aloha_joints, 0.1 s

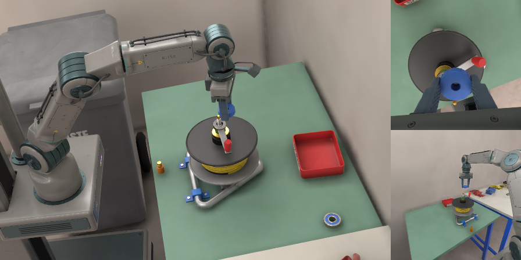R joints 33 30 44 70 -20 88 -159, 602 -60 293, 0 0 -100, -23 -97 0, 43. Torso joints 384. Camera 591 -1305 1379, -5 73 -68, 99 -5 -12
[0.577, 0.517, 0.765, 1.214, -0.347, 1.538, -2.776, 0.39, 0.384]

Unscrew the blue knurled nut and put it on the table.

[0.557, 0.609, 0.695, 1.110, -0.372, 1.540, -2.672, 0.30, 0.384]
